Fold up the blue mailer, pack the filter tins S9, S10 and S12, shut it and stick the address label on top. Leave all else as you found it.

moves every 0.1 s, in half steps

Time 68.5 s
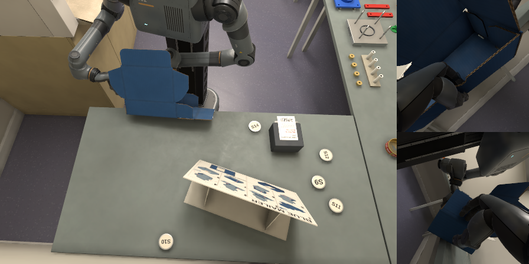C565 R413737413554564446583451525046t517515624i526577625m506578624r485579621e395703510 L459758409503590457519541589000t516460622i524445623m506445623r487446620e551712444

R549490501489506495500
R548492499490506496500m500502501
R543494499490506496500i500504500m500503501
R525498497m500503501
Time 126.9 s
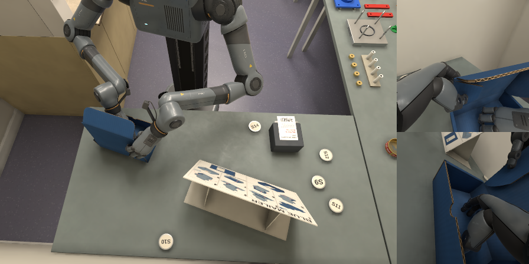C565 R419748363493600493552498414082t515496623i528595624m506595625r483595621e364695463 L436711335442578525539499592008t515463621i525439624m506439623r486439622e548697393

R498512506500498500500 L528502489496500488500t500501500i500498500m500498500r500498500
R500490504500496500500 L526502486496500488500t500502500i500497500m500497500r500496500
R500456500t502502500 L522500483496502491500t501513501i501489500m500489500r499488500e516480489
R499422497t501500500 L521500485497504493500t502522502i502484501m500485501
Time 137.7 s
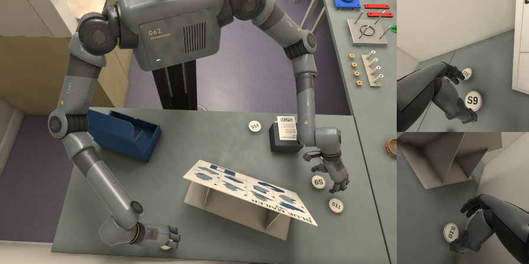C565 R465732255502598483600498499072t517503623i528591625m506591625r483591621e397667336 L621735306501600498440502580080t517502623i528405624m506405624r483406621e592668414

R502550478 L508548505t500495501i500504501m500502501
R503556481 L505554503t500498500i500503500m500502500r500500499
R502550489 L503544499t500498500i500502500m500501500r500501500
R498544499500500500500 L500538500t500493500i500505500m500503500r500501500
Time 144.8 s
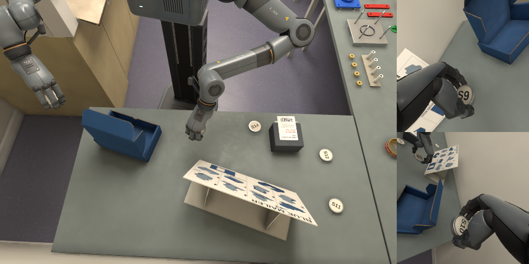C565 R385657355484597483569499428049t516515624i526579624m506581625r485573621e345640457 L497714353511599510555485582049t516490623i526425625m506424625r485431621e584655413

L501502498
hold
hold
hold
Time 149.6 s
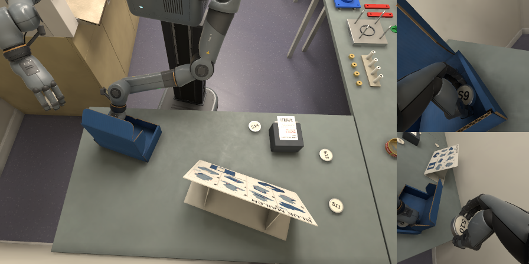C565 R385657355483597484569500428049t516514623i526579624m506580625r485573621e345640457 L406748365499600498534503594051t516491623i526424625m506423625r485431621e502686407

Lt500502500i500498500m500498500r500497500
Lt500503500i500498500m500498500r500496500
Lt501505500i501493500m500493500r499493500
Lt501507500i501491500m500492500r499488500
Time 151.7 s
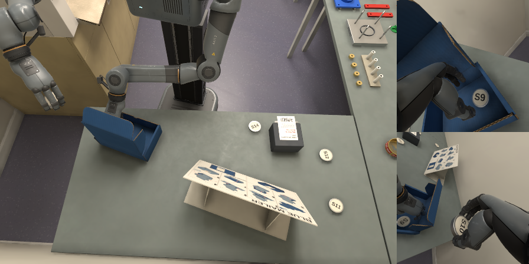C565 R384658355484597484569500428049t516514623i526579624m506580625r485573621e345640457 L413729366500600497528503596064t517494624i527413625m506413625r484413621e508688406

Rt503513498 L595482518501468498500
L603494518501460498500
L604498511501458498500
R502502504502498501500 L603498501502460497500e553512531
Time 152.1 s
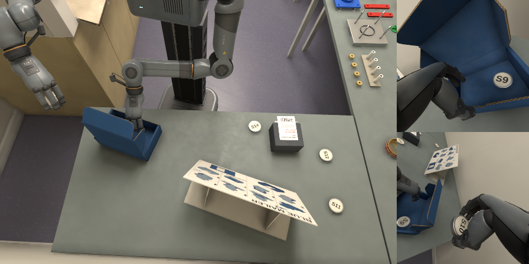C565 R385657355483597484569500428049t517514623i526579624m506580625r485573621e345640457 L435727369501600498500502600064t517494624i527413625m506413625r484413621e521693414

R516510524509486501500 L603494487502464497500e554506523
R532520546519472500500 L601488472503468499500t500501500i500499500m500499500r500499500e553502517
R542528557523468501500 L599478463506474502500e551498513
R545532559523470501500 L595472458509478501500t500502500i500499500m500498500e548496509
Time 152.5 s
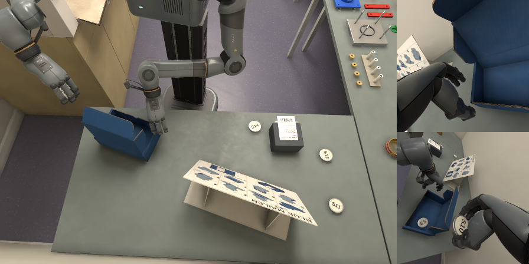C565 R392662365485599494582509443049t517514623i526579624m506580625r485573621e345640458 L457723363500600502478498597065t517494624i527412625m506412625r484412621e533693418

R545540559523474501500t500513499 L593466455511482502500i500499500e544494505
R544546558523478501500 L591464453512484503500i500499500r500499500e541492502
R542552550522482499500 L593466455511484502500i500499500m500499500e538492503
R540560542519488500500 L593470455510484504500t500501500i500498500m500499500r500498500e536490504
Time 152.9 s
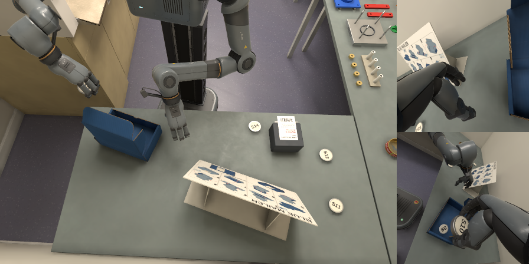C565 R401673378484598508589518459049t516514624i526579624m506580625r485573621e346642458 L478715353497599510466489593068t517495624i527411625m506411625r484411621e542692419

R535572527514496500500 L596476457508484503500m500499500e538490507
R530580512510504499500 L599484459506484502500t500502500m500499500e540488509
R522584502504516500500 L601494464503484502500m500499500
R514584500501526503500 L600498469500484500500i500499500m500499500r500499500
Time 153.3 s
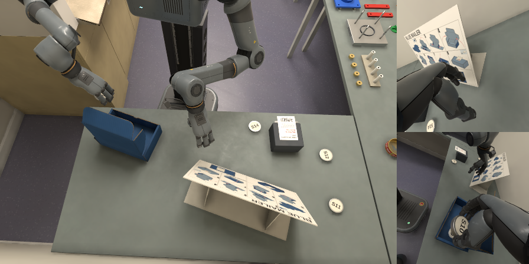C565 R407691380485598516586521454049t516514624i526579624m506580625r485573621e348648458 L500713345493599514455484588070t517497624i528410625m506410625r484410621e551689422

R512582500498534506500 L603500475500484500500m500499500
R513578499496540507500 L605500479500482500500t500501500i500499500m500499500
R514568497496540507500 L606502482500482500500e537486528
R515558495496540507500 L606504486500482500500t500501500i500499500m500499500r500499500e537484528
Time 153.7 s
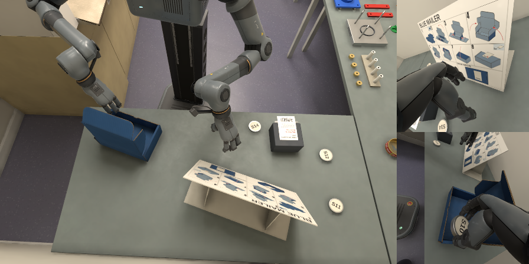C565 R410707380485597519568524431049t516514624i526579624m506580625r485573621e350656461 L523713341490599513444484581072t517498624i528409625m506409625r483409621e559687428

R514546492493540507500 L608504490502484501500e533486530
R518536490493540507500 L609504493502484501500t500501500i500499500m500499500r500499500e528486530
R522530488493540507500 L606504494499482502500m500499500e525486528
R524526484491540506500t503513498m499495499 L606504496500484500500t500501500i500499500m500499500r500499500
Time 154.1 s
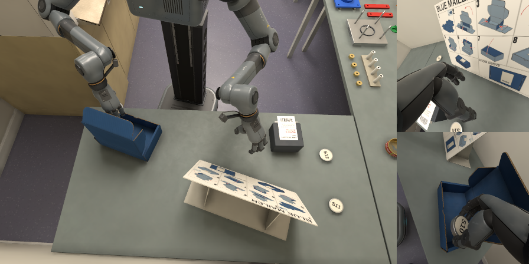C565 R414715377486597518543523412049t516514624i526579624m506580625r485573621e356665462 L546714339487598512434482573074t517498624i528408625m506408625r483408621e566683434

R526524478491538506500 L608506497500484500500m500499500
R526522474490538508500 L608506497500484500500t500501500i500499500m500499500r500499500
R527520472489538507500 L607508499500486500500
R530518472490538505500 L607508499500486500500t500501500i500499500m500499500r500499500
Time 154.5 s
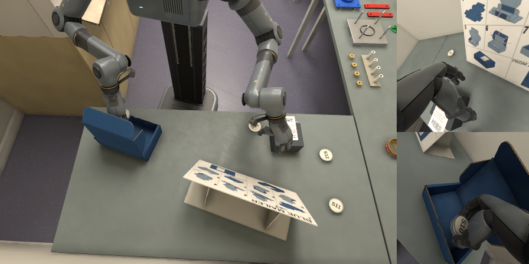C565 R420720372487598515514517402049t517514623i526579624m506580625r485573621e364675459 L570715339485598511427481566076t517499624i528407625m506407625r483407621e569681438

R531516470491538506500 L606508501500486500500e520484510
R529514469490538508500 L606510501500488500500t500501500i500499500m500499500r500499500e520482506
R530510467489538507500 L607510499500490500500e519484500
R531508465487538506500t500513498 L607512499500490500500t500501500i500499500m500499500r500498500e518484495
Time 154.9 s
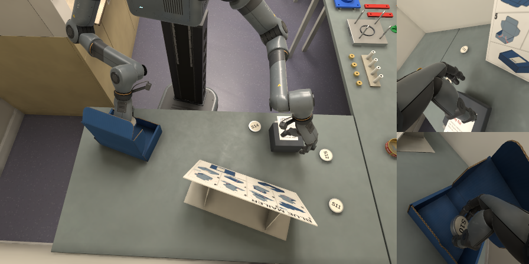C565 R427723364486598512484509402049t517514623i526579624m506580625r485573621e376683452 L594718339483598510422480559078t517500624i528406625m506406625r483406621e574677439

R531508465489538507500 L608512497498492499500m500499500
R532506464489538507500 L606514496498494499500t500501500i500499500m500499500
R532504464489538507500 L599516494499498497500
R530502464489534507500 L591522491497502493500
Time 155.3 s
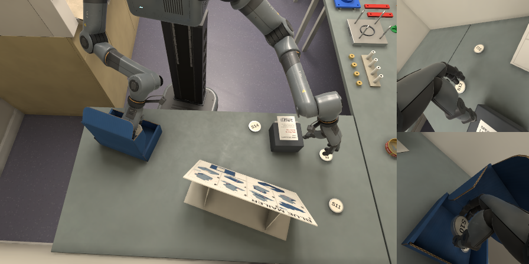C565 R434724356484598507456500410049t516514623i526579624m506580625r485573621e390687443 L617721338483598509420481557080t517501624i528405625m506405625r483405621e577673435

R518502478492520505500 L581532492491508487500
R506500494 L571544493488514481500
L563550495484518476500
L554550497484518476500
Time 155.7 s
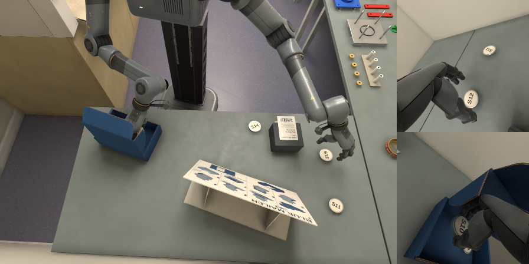C565 R435724354483598506451497413049t516514623i526579624m506580625r485573621e395688440 L633731336497600501425497566080t517502624i528405625m506405625r483405621e578673433

L532534499491512485500
hold
L498504499
hold
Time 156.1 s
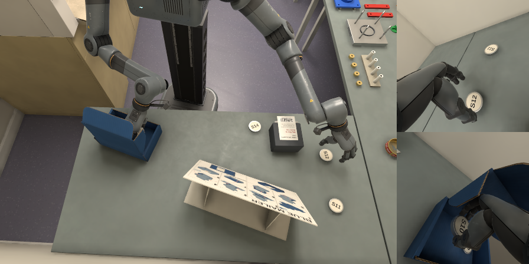C565 R435724354483598506451497413049t516514623i526579624m506580625r485573621e394688440 L636734336502600498427502569080t517502624i528405625m506405625r483405621e577673433

L497500501498500499500
hold
R499514502501502498500 L501512503t500495500i500504500m500505500r500504500
R500542504501506498500 L502530504
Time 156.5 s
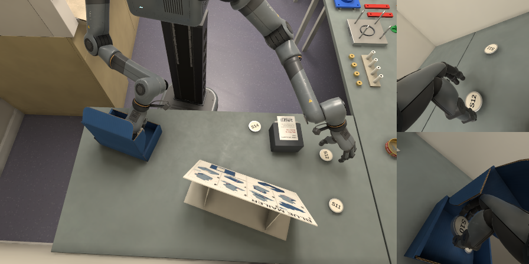C565 R435725354484598506450497413049t516514623i526579624m506580625r485573621e395688440 L636735336502600498427503569078t517501624i528406625m506406625r483406621e576674433

R501560506 L501542506i500504500
R503564502500502500500 L501544503t500497500i500501500m500501500r500502500
R502562501 L500540500t500492500i500503500m500502499
R502556501e504500500 L500532500t501500500i500501500m500500499
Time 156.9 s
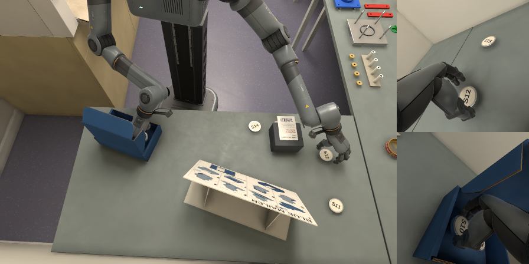C565 R436741355484598507448498415049t516514623i526579624m506580625r485573621e397690442 L636745337502600498427503568065t517493624i527411625m506411624r484409621e574676430

R499548502t502514499e501500498 L499526502t500502500m500499500
R499536502 L499524502
R499524502 L500518500
R500510500500500500500
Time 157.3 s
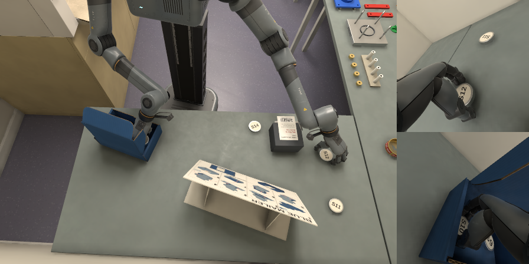C565 R435748355484599507448498414049t516514624i526579624m506580625r485573621e398690442 L636749337502600498427503569070t517497624i527411625m506409624r484410621e572677428

R500502500
hold
Rt501507500i500496500m500498500 Lt500494500i500504500m500506500r500504500
Rt500501500i500500501m500499500 Lt500489500i499510500m500511500r501510500
Rt500499500i500501500m500501500r500501500 Lt500488500i499511500m500512500r501511500
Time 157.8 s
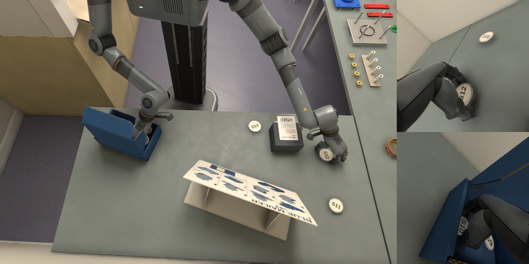C565 R436747355484599507448498415050t516513624i527579625m506580625r485573621e398690442 L636749337502600498427503568062t517493624i527415625m506415625r484414621e572677428

Rt500499500i500502500m500502500r500502500 L500504500t500488500i499511500m500512500r501511500
Rt500498500i500502500m500503500r500503500 Lt500490500i500505500m500505500r500505500
Rt500497500i500503500m500503500r500504500 Lt501500500i500501500m500500499r501506499
Rt501493500i501508500m500505500r499511500 Lt501495499i500502499m500501499
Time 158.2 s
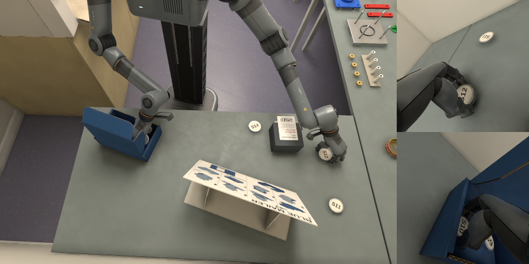C565 R436747355484599507448498415054t516512624i527581625m506583625r485576621e398690442 L636749337502600498427503568050t516489624i526423625m506422625r485423621e572677428

Rt501495500i501509500r499511500 Lt501490499i500506499m500503499
Ri501508500 Lt501487499i499507499m500504500r500501500
Ri501505500
R500500500 Lt501485499i499508499m500506499r500502500
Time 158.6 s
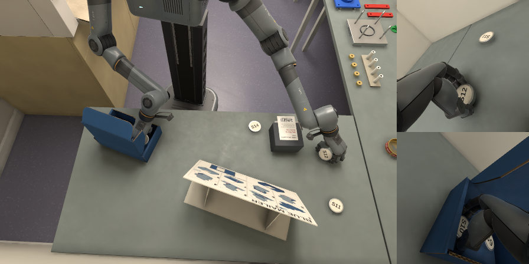C565 R436748355484598507448498414066t517506624i527590625m506587625r484587621e398690442 L636749337502600498427503569049t516488623i526423625m506421625r485427621e572677428

R500498500
R501496498 Lr500502500
Ri500497500
Ri500496500
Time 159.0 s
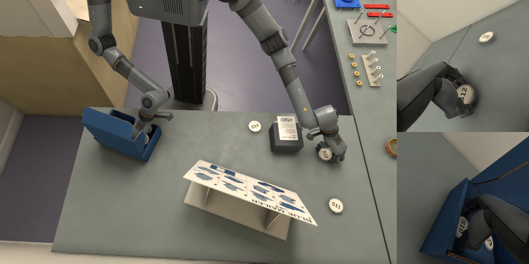C565 R435747355484598507448498415066t517506624i527589625m506587625r484587621e398690442 L636749337502600498427503569049t516488623i526424625m506422625r485429621e572677428

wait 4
R501500498
hold
hold
hold
R500470500 L502478501
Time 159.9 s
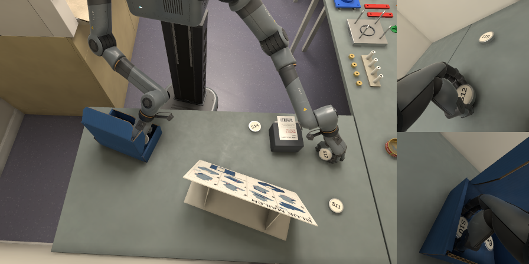C565 R436747355484598507448498415065t517506624i527587625m506587625r484587621e398690442 L636749337502600498427503569049t516488624i526424625m506422625r485429621e572677428

R500436500 L500452500
R495418504 L495432497e521484527
R493416512 L485428498502498501500e522482526
R503418525503494499500 L467430493504496500500
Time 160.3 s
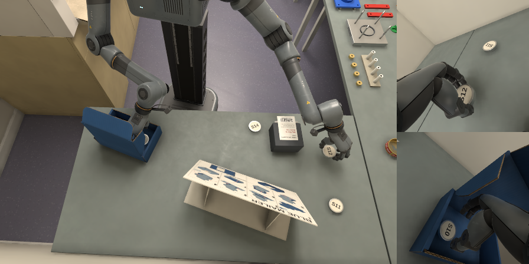C565 R435731356484599507448498414065t517506624i527587625m506587625r484587621e395689442 L635736337502600498427503568049t516488624i526423625m506422625r485429621e576674433

R518426540504484498500e480496509 L449436487506496502500
R529438556507474497500e475496517 L437444484508496505500
R536448566508464495500e476498523 L429452486508498505500
R533442552509460494500e474496514 L420464487507498504500
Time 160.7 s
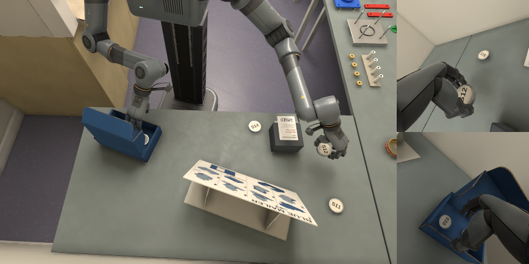C565 R441717368485599508465502406065t517506624i527587625m506587625r484587621e390689446 L621724333500600504425498566049t516488624i526423625m506422625r485429621e577673435

R526430530508458491500 L414476493
R518418505504460486500 L406484499
R513408487501464479500 L397490506500502500500
R508404479500468474500 L395492509499506502500
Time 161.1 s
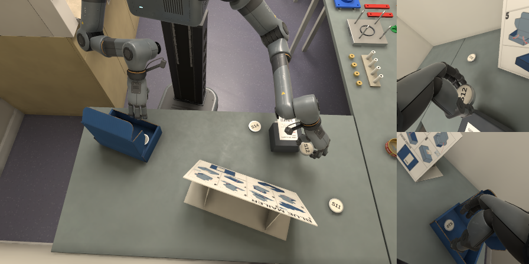C565 R446699370493599507495507400065t517506624i527587625m506587625r484587621e386686444 L601720333499600505425496566049t516488624i526423625m506422625r485429621e573677437

R508404477499470471500 L393494513497508501500e483516523
R507406474499472471500 L393494515497508501500e485514524
R504410467498474473500i500501500m500501500r500501500 L395494516497510501500
R493432455495480482500 L396496519497512501500t503485498
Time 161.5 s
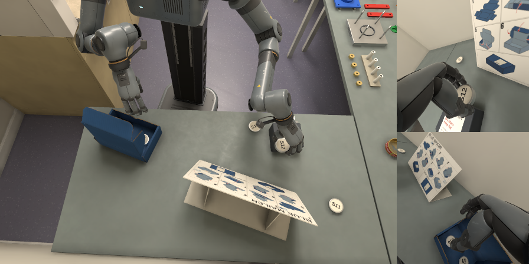C565 R448678364512599507519505402065t517506624i527587625m506587625r484587621e387684437 L577718336500600502429498570049t516488624i526423625m506422625r485429621e569681442

R482456446489486498500t500498500i500502500m500502500r500502500 L396498519494512501500
R471478444485490516500i500502500r500502500 L395498521494512501500e481512519
R463496443482496529500t500497500i500502500m500503500r500503500 L393498522494514501500e484510514
R456506439485504524500r500502500 L395498524496516500500e484512511
